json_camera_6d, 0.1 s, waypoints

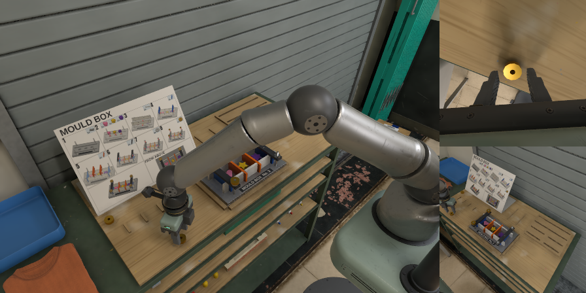R -115 254 874, 0 76 64, 32 -61 72, 41. Camera 807, 0 -77 -64
{"arm": {"position": [-0.115, 0.254, 0.874], "rotation": [-0.949, -0.201, 0.244, 0.316, -0.613, 0.724], "gripper": 0.041}}

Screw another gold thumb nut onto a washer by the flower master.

{"arm": {"position": [-0.115, 0.265, 0.883], "rotation": [-0.946, -0.206, 0.250, 0.324, -0.610, 0.723], "gripper": 0.041}}
